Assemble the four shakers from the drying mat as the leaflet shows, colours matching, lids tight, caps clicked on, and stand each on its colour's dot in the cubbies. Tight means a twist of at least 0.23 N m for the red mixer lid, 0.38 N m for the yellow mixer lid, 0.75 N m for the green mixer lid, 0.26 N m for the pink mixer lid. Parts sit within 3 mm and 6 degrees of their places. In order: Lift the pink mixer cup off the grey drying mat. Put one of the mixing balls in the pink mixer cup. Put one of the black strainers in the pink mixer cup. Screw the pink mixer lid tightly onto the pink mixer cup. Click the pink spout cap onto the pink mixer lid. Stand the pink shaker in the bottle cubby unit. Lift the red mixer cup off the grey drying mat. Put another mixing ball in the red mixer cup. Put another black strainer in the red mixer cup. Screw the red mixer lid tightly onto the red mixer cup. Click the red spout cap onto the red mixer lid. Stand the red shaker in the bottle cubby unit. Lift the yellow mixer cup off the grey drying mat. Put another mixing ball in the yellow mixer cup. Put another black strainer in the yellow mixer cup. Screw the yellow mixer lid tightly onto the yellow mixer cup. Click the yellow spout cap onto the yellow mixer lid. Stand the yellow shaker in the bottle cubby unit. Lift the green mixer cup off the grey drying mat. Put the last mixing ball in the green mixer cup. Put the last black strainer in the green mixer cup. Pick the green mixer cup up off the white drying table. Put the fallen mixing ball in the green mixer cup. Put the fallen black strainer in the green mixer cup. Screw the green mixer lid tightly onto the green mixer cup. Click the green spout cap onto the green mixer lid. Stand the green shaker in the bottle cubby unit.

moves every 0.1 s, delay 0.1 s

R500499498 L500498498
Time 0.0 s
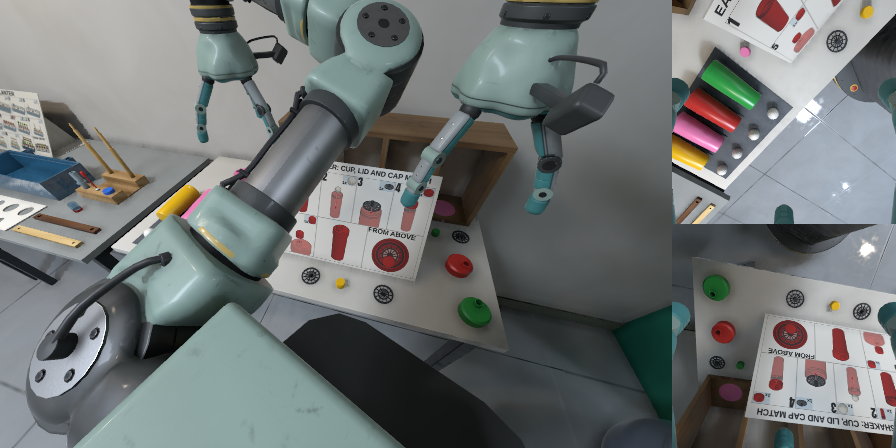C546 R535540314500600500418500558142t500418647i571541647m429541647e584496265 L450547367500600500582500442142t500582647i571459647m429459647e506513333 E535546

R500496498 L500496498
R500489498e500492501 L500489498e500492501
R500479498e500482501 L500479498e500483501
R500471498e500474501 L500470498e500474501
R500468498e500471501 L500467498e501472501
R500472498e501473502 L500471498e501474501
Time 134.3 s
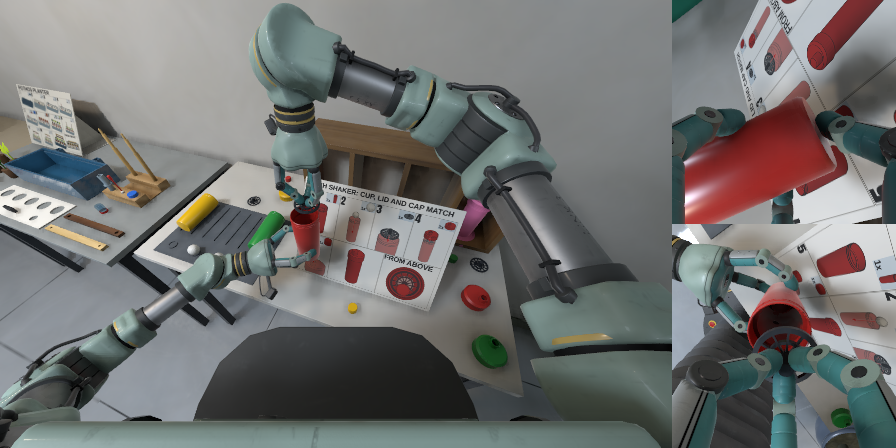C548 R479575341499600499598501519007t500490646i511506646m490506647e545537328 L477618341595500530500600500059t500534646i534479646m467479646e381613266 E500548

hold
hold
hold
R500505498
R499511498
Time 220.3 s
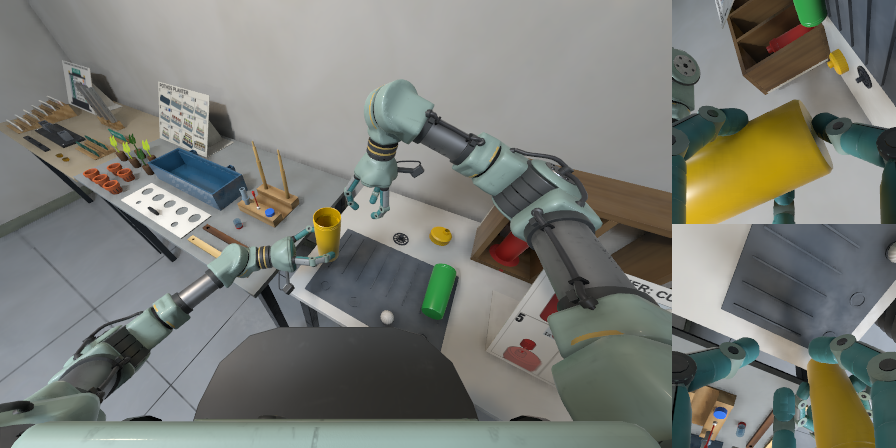C548 R520601360493600501445497416043t500470646i526515646m474515646e581563323 L490623342599500516500600500056t500532645i533481646m466481646e391617276 E500548

R558541528500503499500
R558541527500503498500e514537485
R558542527
R558543525500502497500 Li466508486
R557544524500502496500
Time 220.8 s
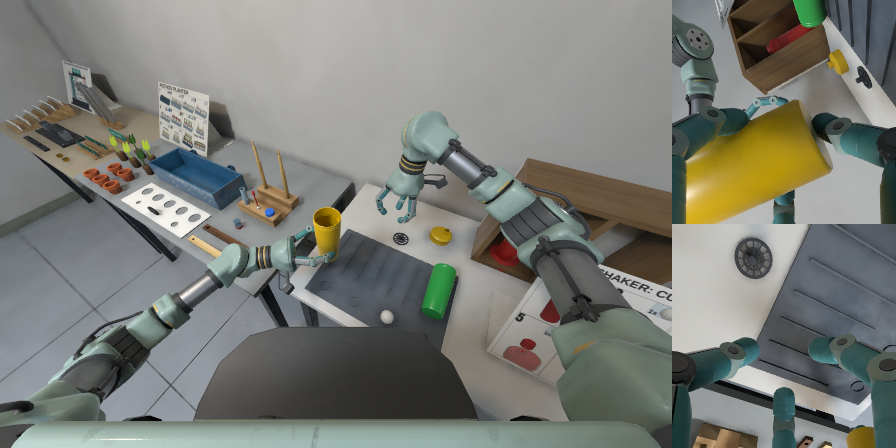C548 R543617371494600500442497418043t500470646i526515646m474515646e587576316 L490622342599500516500600500056t500532645i533481646m466481646e391617276 E500548

R553544522500502495500
R540544517501502496500
R527541511501501496500
R513529504
R505515501
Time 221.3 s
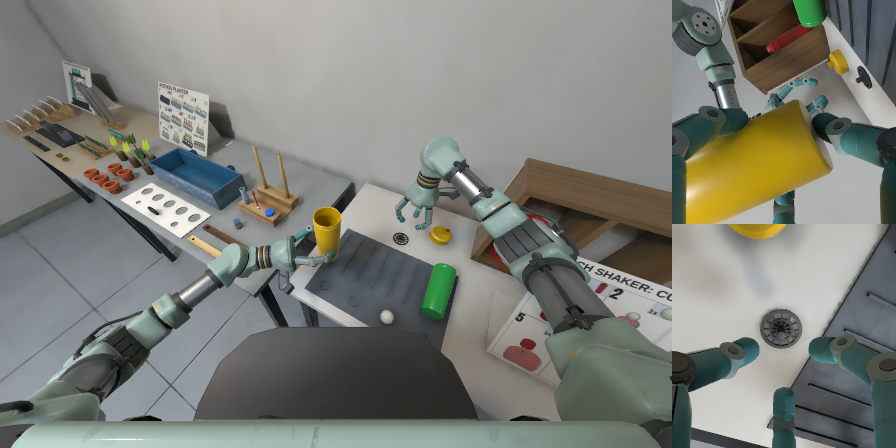C548 R558633378499600500441499420043t500470646i526515646m474515646e587584314 L490622342599500516500600500056t500532645i533481646m466481646e390617276 E500548

hold
hold
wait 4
R499497498
hold
hold
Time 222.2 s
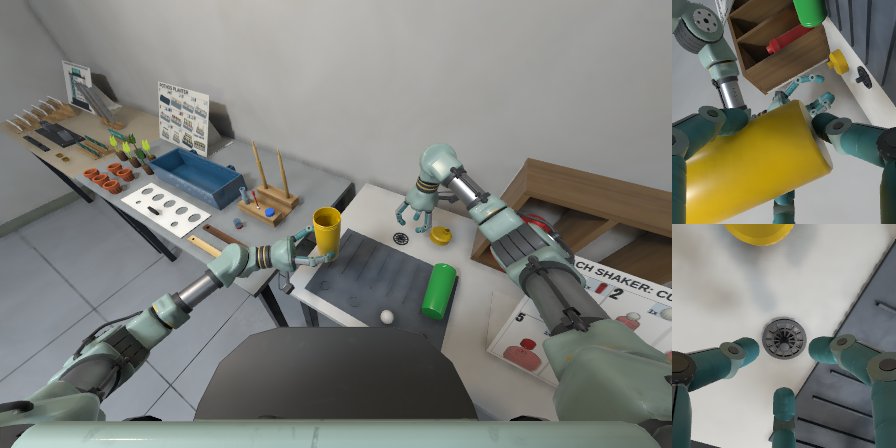C548 R559636378500600500441500420043t500470646i526515646m474515646e586586313 L490622342599500516500600500056t500532645i533481646m466481646e391617276 E500548

hold
hold
R494510500t500504500i496498500m503498500
R488521501
R484533501t500504500i496498500m503498500
R487537501t500504500i496498500m503498500
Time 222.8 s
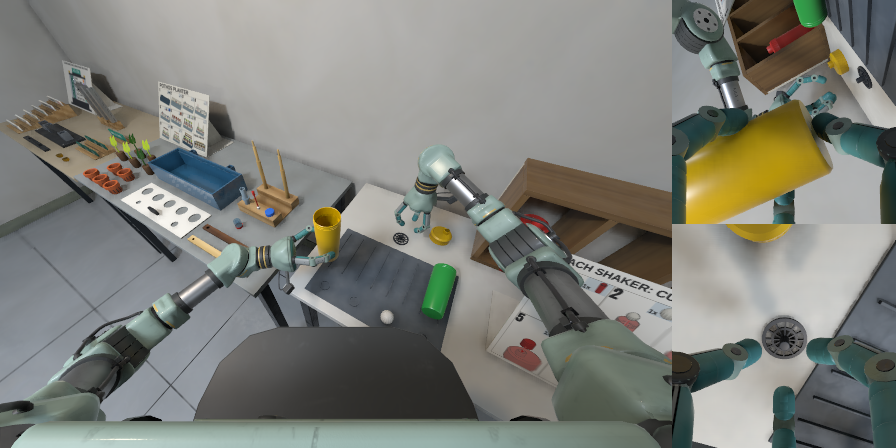C548 R558638379500600500441500420038t500473646i523513646m476514646e584587313 L490622342599500516500600500056t500532645i533481646m466481646e390617276 E500548

R492534500500500500500t500504500m503498500
R497529499t500499500i499500500m500500501
R499520498t500503499i495497498m505498498
R500514498t500501500i499499500m502499500
Rt500502500i497498499m503498499
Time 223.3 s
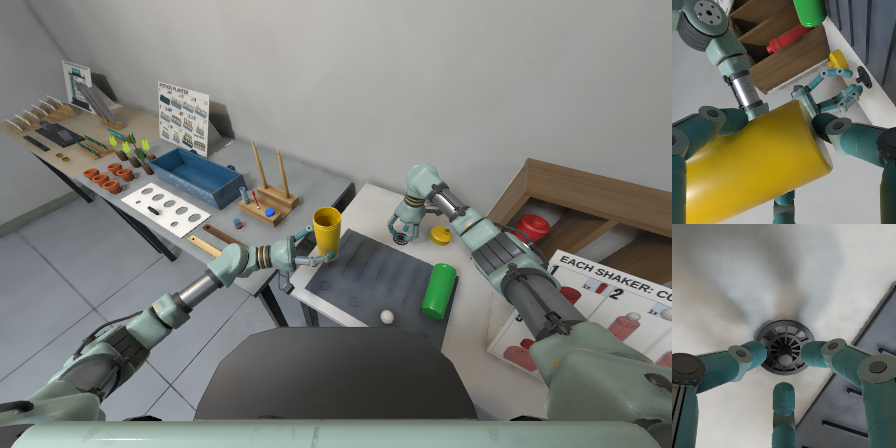C548 R554651379500600500441500420031t500477646i519511646m479512646e579593313 L490622342599500516500600500056t500532645i533481646m466481646e391617276 E500548

Rt500505499i494497498m506497498 Lm535507486
Rt500499501i501501501m499501501
Rt500499501m498501502
Rm497501502
Rt500499500 Lt500494498
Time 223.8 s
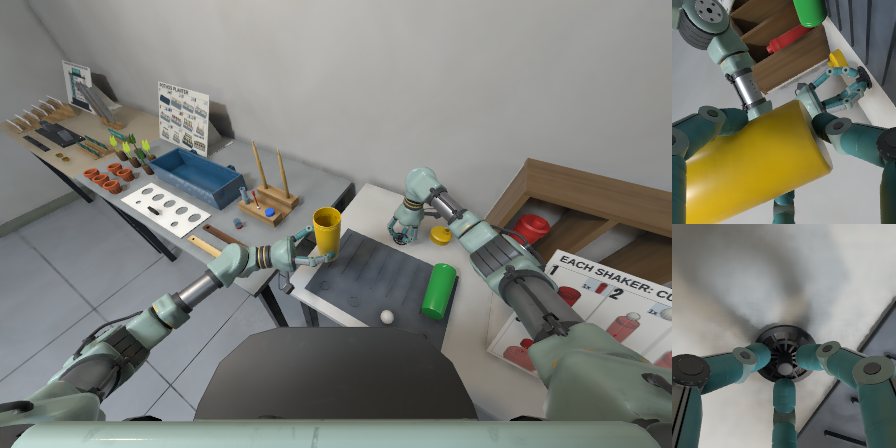C548 R554653379500600500441500420025t500479646i517510646m482511646e578594312 L490622342599500516500600500056t500532645i533481646m466480646e391617276 E500548

hold
hold
R501499498
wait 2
R501498498t500505500i496497500m505497500
hold
Rt500505500i495497500m505497500
Rt500505500i495497500m505497500
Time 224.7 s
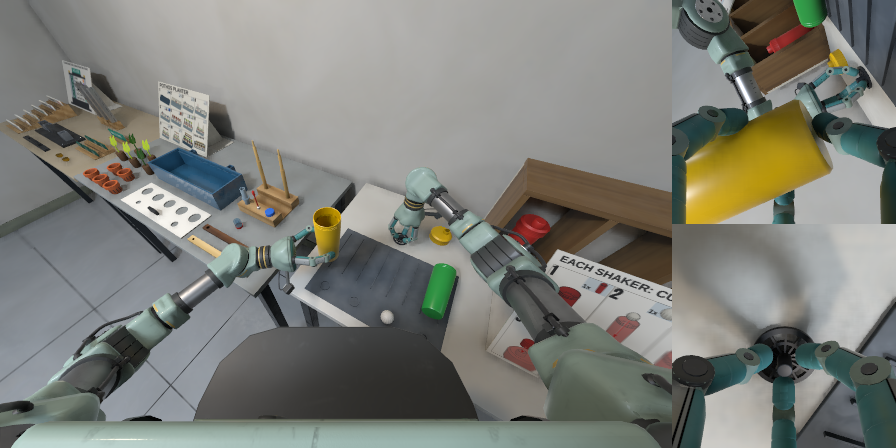C548 R555653379500600500441500420020t500482647i516509647m485509647e579594312 L490622342599500516500600500056t500532645i533481646m466480646e391617276 E500548

Rt500505500i495498500m505497500 Lt500494499
Rt500505500i495497500m505497500
Rt500505500i495497500m506497500
Rt500501499i498499498m503498498
Rt500504497i493496495m507496495
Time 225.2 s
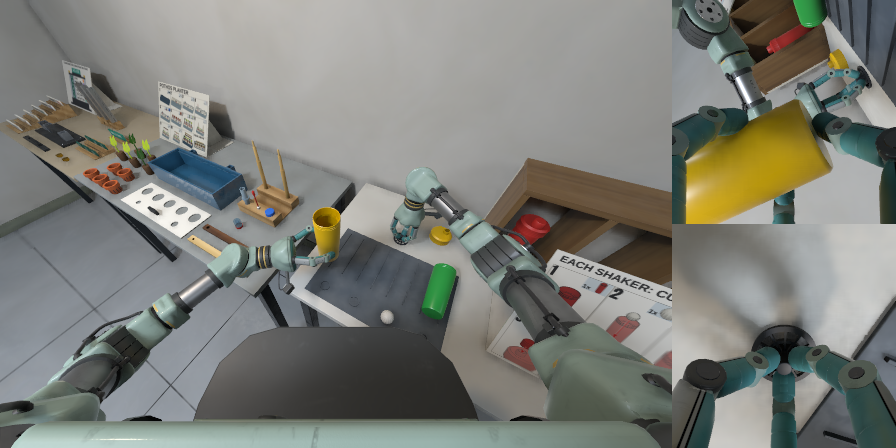C548 R555653379500600500441500420009t500488647i511506648m490506648e579594312 L490622342599500516500600500056t500532646i533481646m466480646e391617276 E500548

R500499499t500507495i489494493m511494492
R500490499m510495494
R499475499500499500500t500507497i490495495
R495456499499495500500
R487443499498488501500
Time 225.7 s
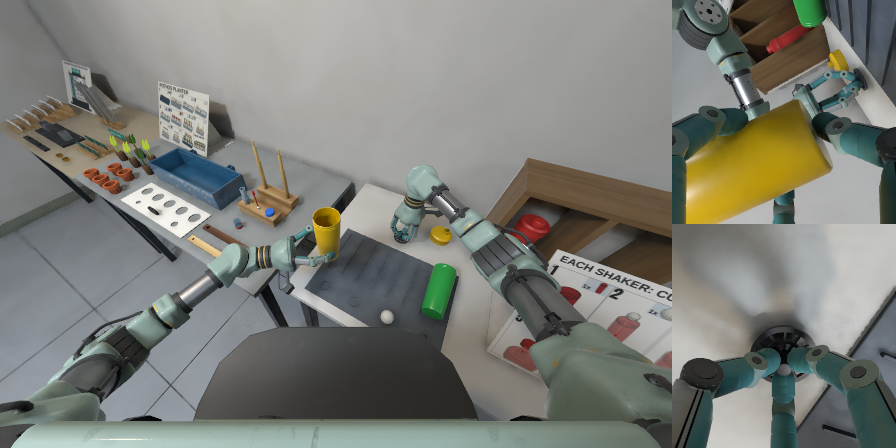C548 R554650379500600500441500419007t500488646i510506646m490505646e579593312 L490622342599500516500600500056t500532646i533481646m466480646e391617276 E500548

R476437500496482501500
R467436501496478502500
R460437501496477502500
R457439501497477502500
R455441498497477502500
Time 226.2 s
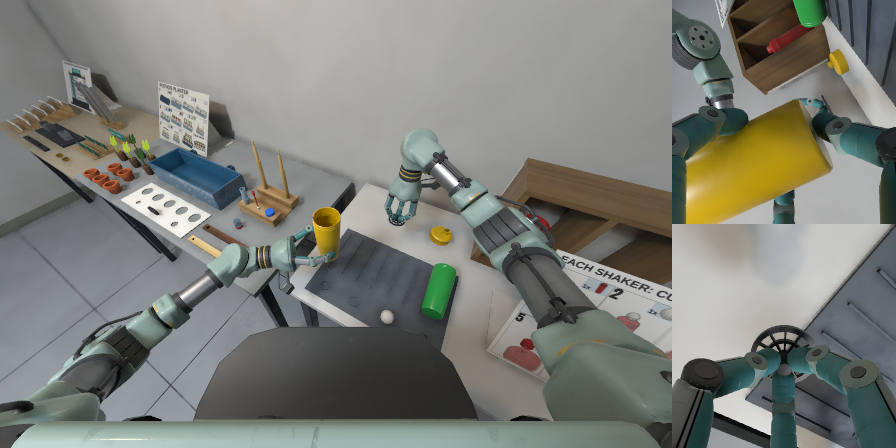C548 R542624380498600495465495406007t500488646i510506646m490505646e575578321 L490622342599500516500600500056t500532646i533481646m466480646e391617276 E500548

R454443494498477502500
R453445487498477502500
R453447479499478502500e483459512
R454450472500478502500e490457509
R455452466501479502500
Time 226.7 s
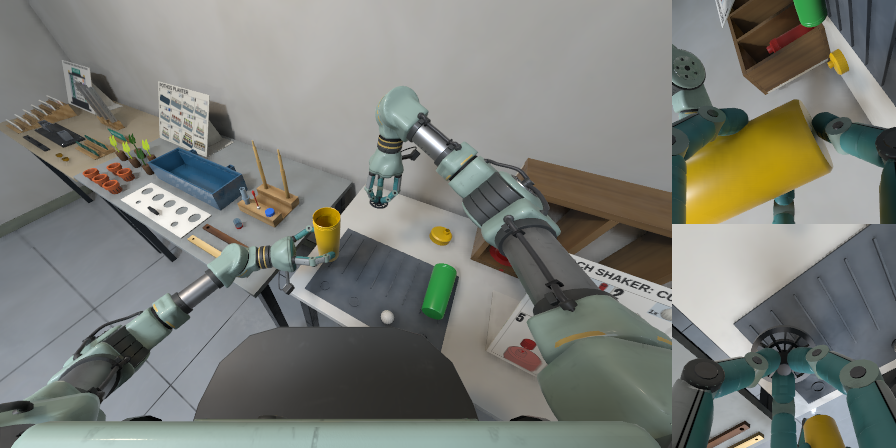C548 R524603375498600493496493400007t500488646i510506646m490505646e568562326 L490622342599500516500600500056t500532646i533481646m466480646e391617276 E500548

R456455461501479501500
R457457457501479501500e490465504
R458459454502479501500e488464503
R459461453503479501500e487464502
R459462452503479501500e481466502
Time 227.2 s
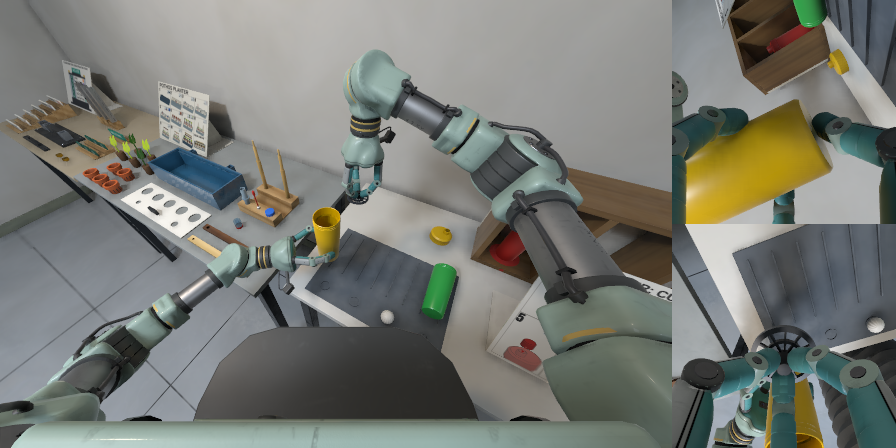C548 R508588361499600495522495403007t500488646i510506646m490505646e566550328 L490622342599500516500600500056t500532646i533481646m466480646e391617276 E500548

R458464452503480500500
R462472457503482500500
R469486465503485499500
R480497476502489500500
R490502486501494500500
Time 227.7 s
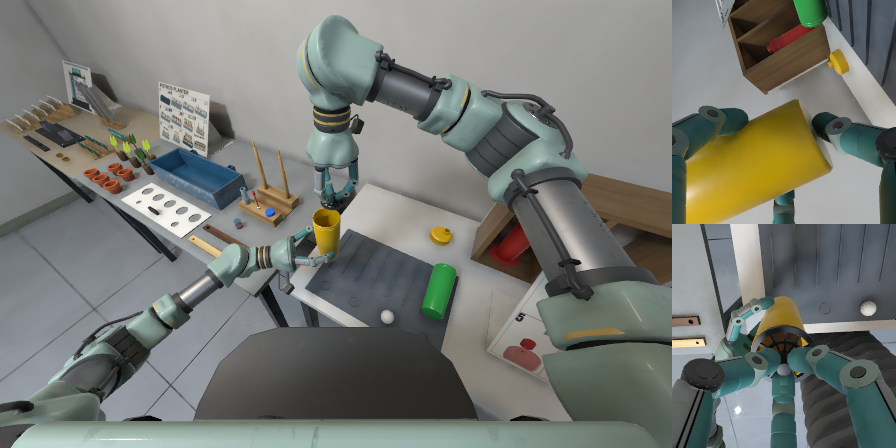C548 R492578344500600500547500412007t500488646i510506646m490505646e557538328 L490622342599500516500600500056t500532646i533481646m466480646e391617276 E500548

hold
hold
hold
hold
R499506498499500500500
R498512498498500500500
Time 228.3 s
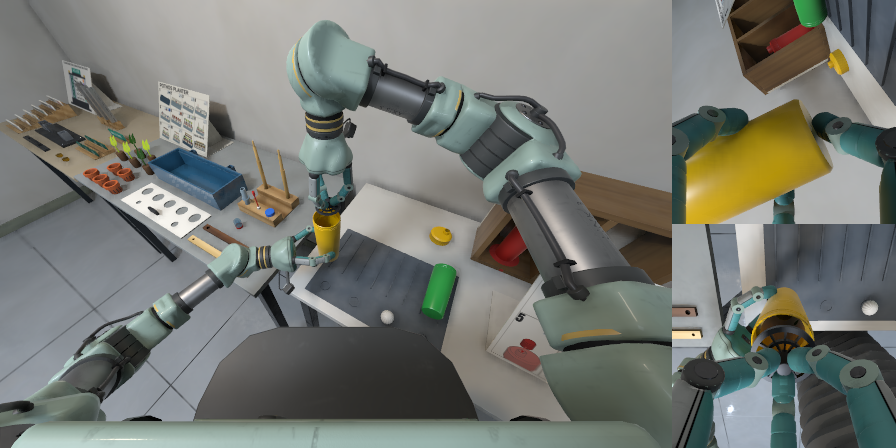C548 R491578343500600500549500413007t500488646i510506646m490505646e557539328 L490622342599500516500600500056t500532646i533481646m466480646e391617276 E500548

R498518499
R500518499
R501518499
R502517498
R502515499
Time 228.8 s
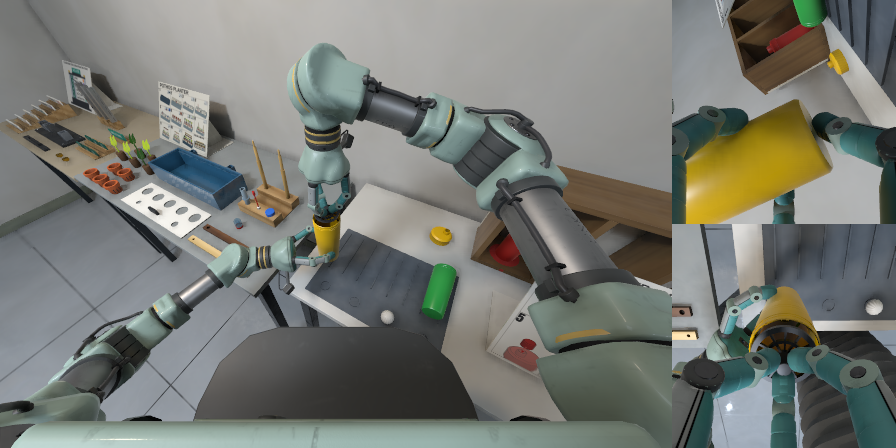C548 R490585343500600498549498413007t500488646i510506646m490505646e556545329 L490622342599500516500600500056t500532646i533481646m466480646e391617276 E500548

R502513499
R501508499
R501504499
hold
hold
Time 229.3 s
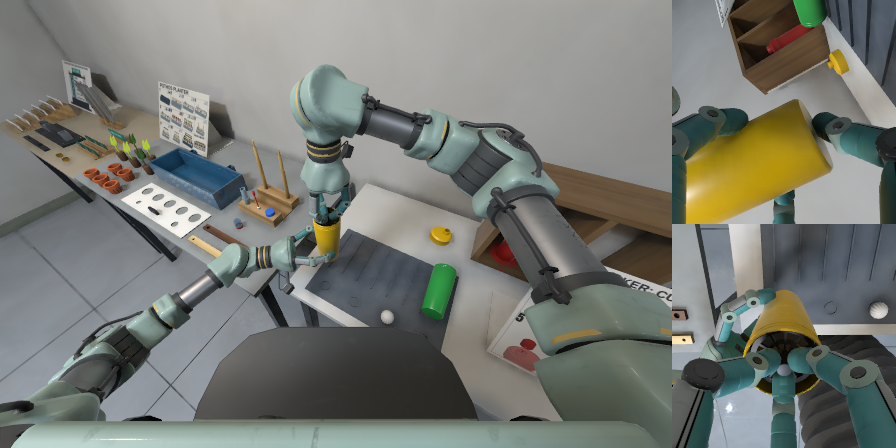C548 R490589343500600498549498413007t500488646i510506646m490505647e556548329 L490622342599500516500600500056t500532646i533481646m466481646e391617276 E500548

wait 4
R502499499
hold
hold
Rt500503499i495497498m505498498
Rt500499500i499500500m501500500
Rt500499500i501501500m499501500
Rt500497500i502501500m498501500
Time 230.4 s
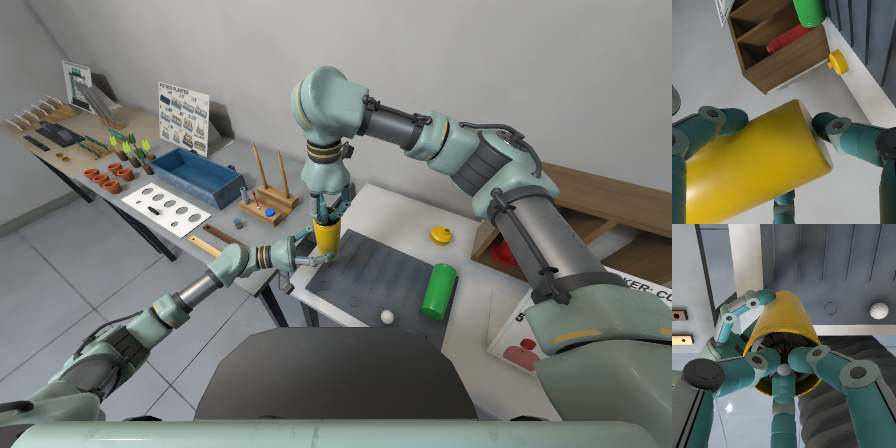C548 R490590343500600498549498413009t500487646i511507647m489506647e557549329 L490622342599500516500600500056t500532646i533481646m466481646e391617276 E500548

Rt500496499i503502499m497502499
Rt500496500i504502500m495503500
hold
Rt500498501
R501494499i502501500
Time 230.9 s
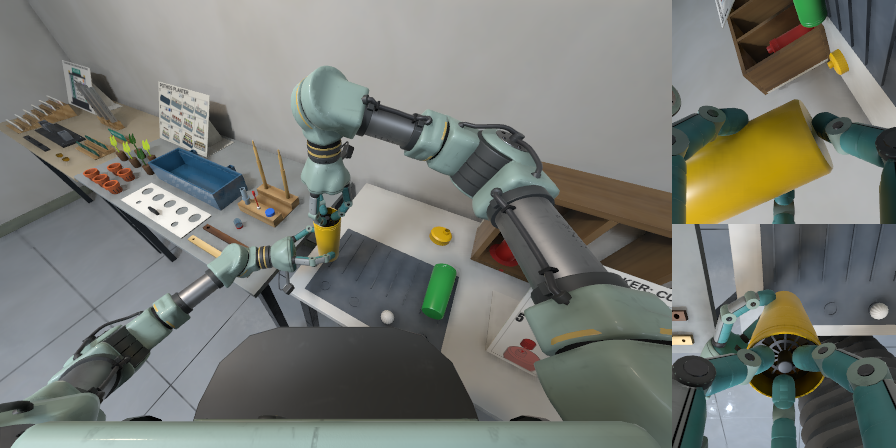C548 R490590343500600498549498413019t500483646i514509647m484509647e557549329 L490622342599500516500600500056t500532646i533481646m466481646e391617276 E500548

R501485499i502501500
R501477499i502501500e496486500
R501472498i501500500
R501475498
hold
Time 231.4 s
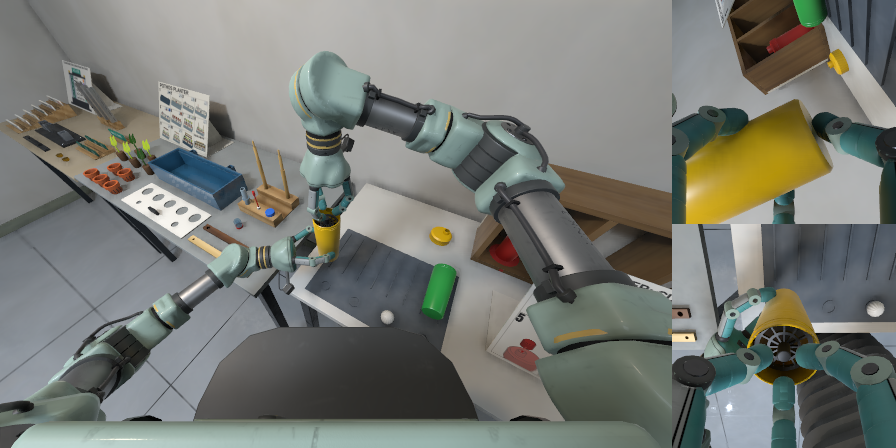C548 R490584343500600498549499413022t500482647i516509646m484509647e556543329 L490623342599500516500600500056t500532646i533481646m466481646e391617276 E500548

hold
hold
hold
R514501512503500504500t500496500i503502500m497502499
R528503526505500509500t500487500i510506500m490506499
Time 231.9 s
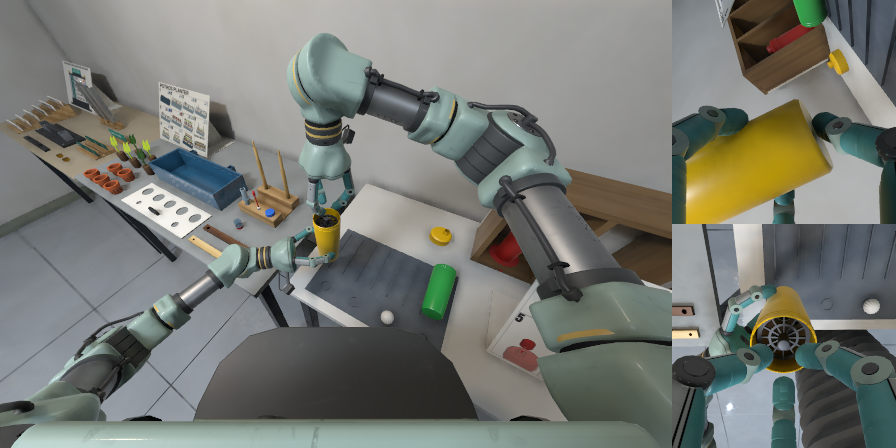C548 R491581343499600499549499413023t500481647i517510646m483510647e556542329 L490623342599500516500600500056t500532646i533481646m466481646e391617276 E500548

R543506541507501514500t500480500i517510500m483510500
R551507549507501516500t500476500i522513500m478513500
R555508551507502516500t500476500i522513500m478513500
R556508551507502515500e536549487
R557509548507502513500e529544487
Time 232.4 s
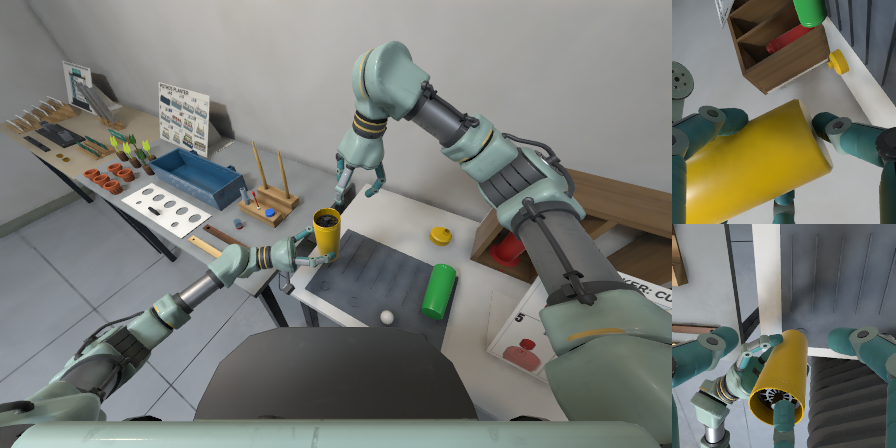C548 R508584362479598508546516413086t500448647i544525647m456525647e573559325 L490623342599500516500600500056t500532646i533481646m466481646e391617276 E500548

R559511545506502511500e524539487
R561515540504503508500e519534487
R563519536502504506500
R564525530501504504500
R564529524500504501500
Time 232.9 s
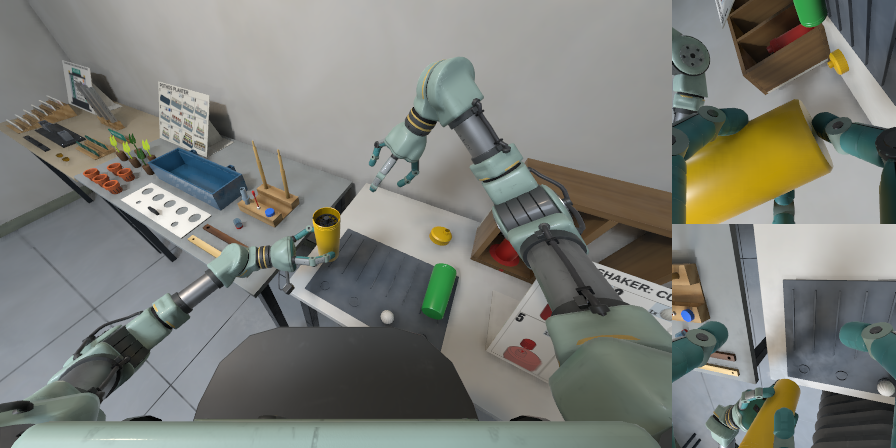C548 R529589377469594513541526412092t500446647i547527647m453527646e581570321 L490622342599500516500600500056t500532646i533481646m466481646e391617276 E500548

R564533517499505499500
R563536512498505497500
R562538508497506495500
R562540505496506493500e508515491
R561540502495506491500e505513493
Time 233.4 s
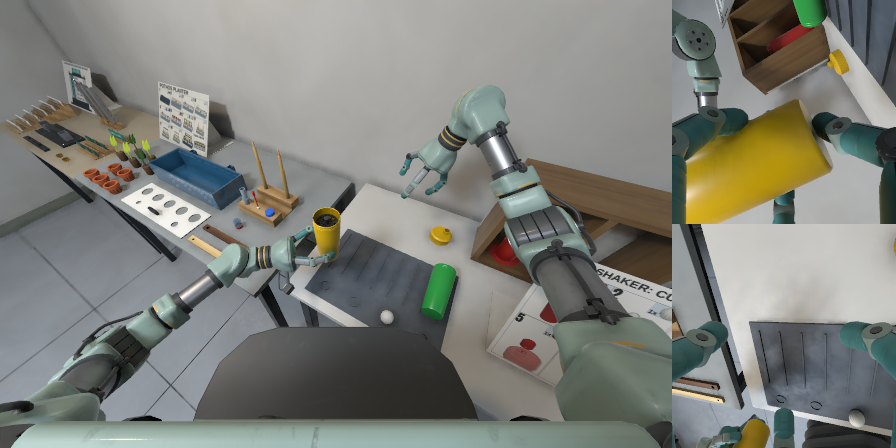C548 R554603384471595512535523409092t500446647i547527647m453527646e588577316 L490622342599500516500600500056t500532646i533481646m466481646e391617276 E500548

R561540500494506489500
R560541499494506488500
R560541499494507487500
R559542498494507487500
R555542497494507486500
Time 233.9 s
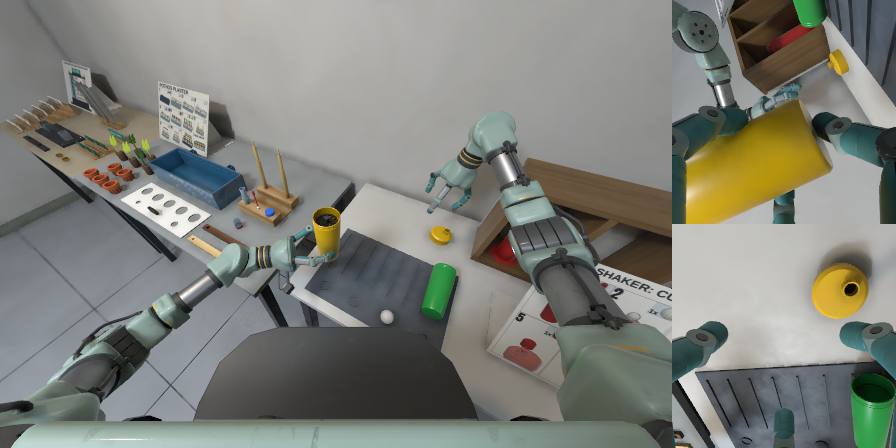C548 R579620385486599506530510405092t500446647i547527647m453527646e590581313 L490622342599500516500600500056t500532646i533481646m466481646e390617276 E500548

R543541497495506488500
R530538497496505490500
R516526497
hold
R501503498
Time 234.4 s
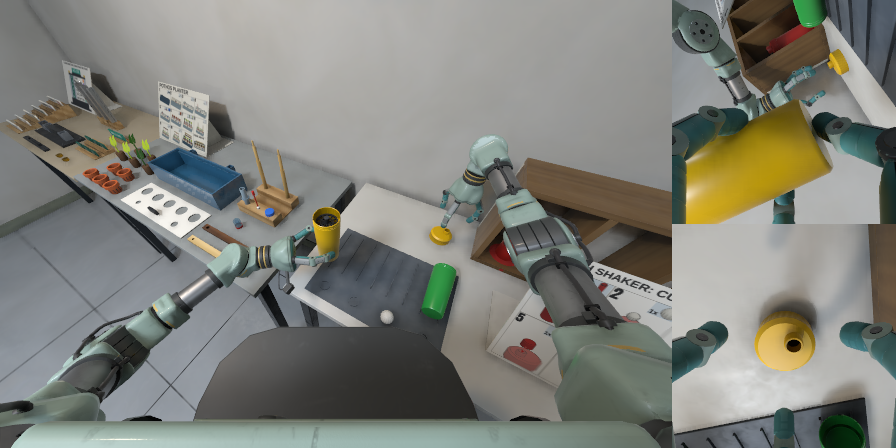C548 R594635384499600500524500403092t500446647i547527647m453527646e589582314 L490622342599500516500600500056t500532646i533481646m466481646e390617276 E500548

hold
hold
R499498498
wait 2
R498497497
R497497497
hold
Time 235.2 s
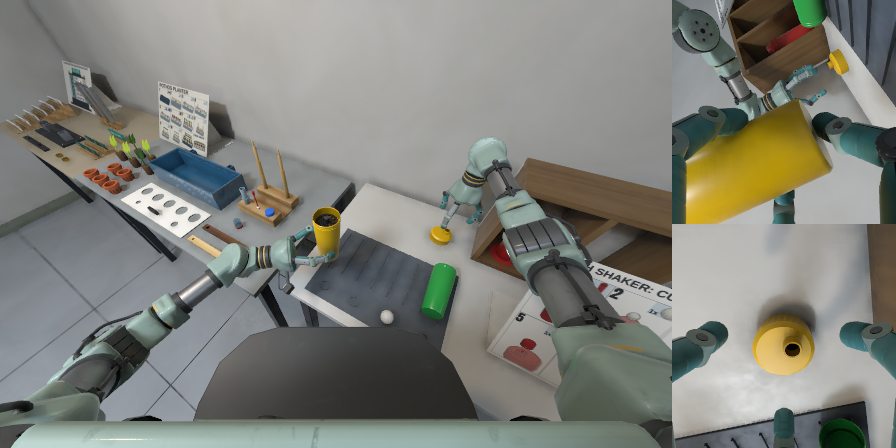C548 R594636384500600500524500403092t500446647i547527647m453527646e589582313 L490622342599500516500600500056t500532646i533481646m466481646e390617276 E500548

hold
hold
R494510493
R490522488
R488534486
R490538488
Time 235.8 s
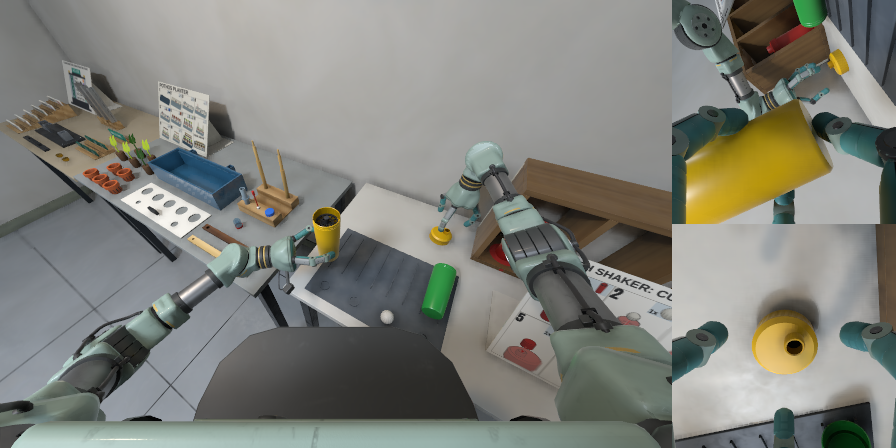C548 R592639382500600500523500403092t500446647i547527647m453527646e589585312 L490622342599500516500600500056t500532646i533481646m466481646e390617276 E500548

R494536492
R496530495
R499522497
R500514498
R500507498
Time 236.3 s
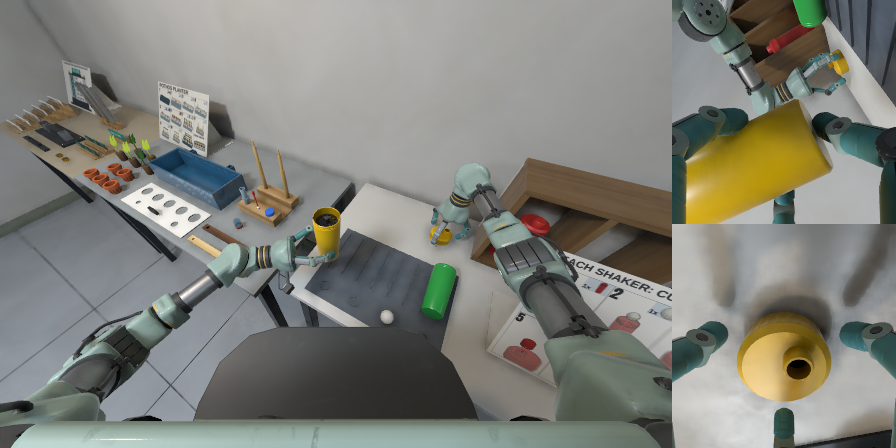C548 R590652380500600500523500403092t500446647i547527647m453527646e588592309 L490622342599500516500600500056t500532646i533481646m466481646e390617276 E500548

hold
hold
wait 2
Rt500508500i493496500m507496500
Rt500512500i490494500m511494500
Rt500511500i490494500m511494500
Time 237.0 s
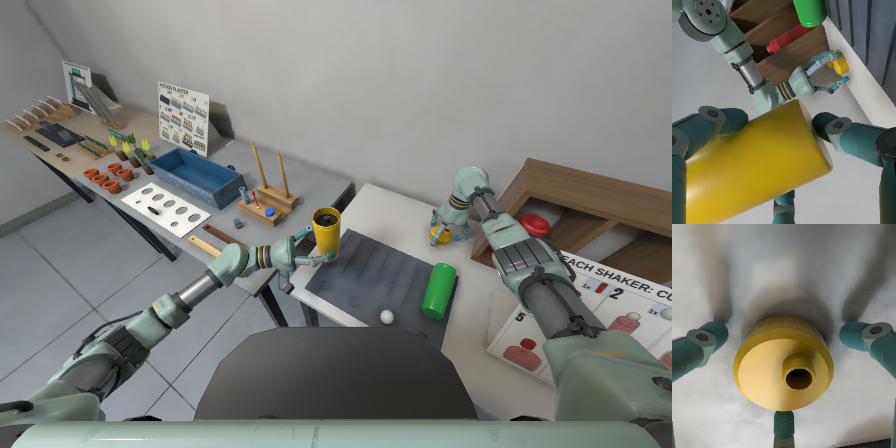C548 R590654380500600500523500403089t500447647i546526647m454526646e587592309 L490622342599500516500600500056t500532646i533481646m466481646e390617276 E500548

Rt500512500i490494500m510494500
hold
Rt500511497i487492497m513492497
Rt500522492i473484489m527484489
Rt500530488i463478481m537478481
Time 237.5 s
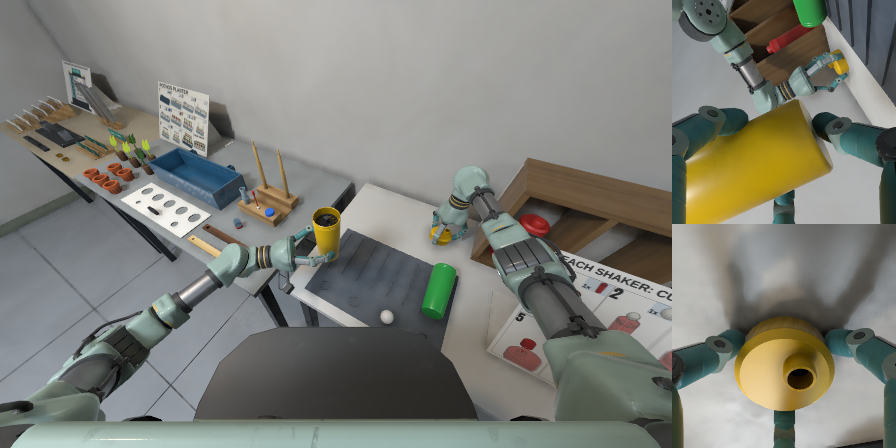C548 R590654380500600500523500403067t500459647i536521647m464521647e587592309 L490622342599500516500600500056t500532646i533481646m466481646e390617276 E500548

R499490498500499500500t500529489i464479482
R498474498500498499500i465480483m536479482
R491457498499493498500
R480444498497486497500
R466441498495479496500
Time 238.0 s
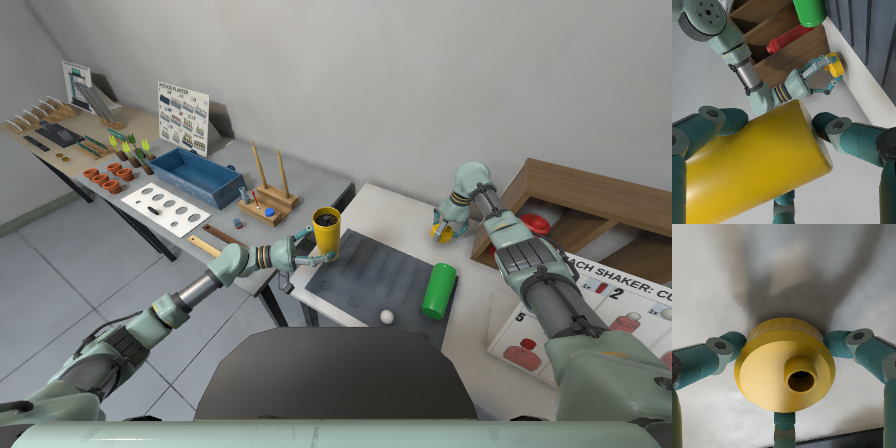C548 R589648380501600500525500403065t500461646i535521646m465521646e588591309 L490622342599500516500600500056t500532646i533481646m466481646e390617276 E500548

R454443499495474495500
R445448499494472496500
R440451500494471496500e476469522
R439454498494471497500e480461523
R439455494495471498500e485455522
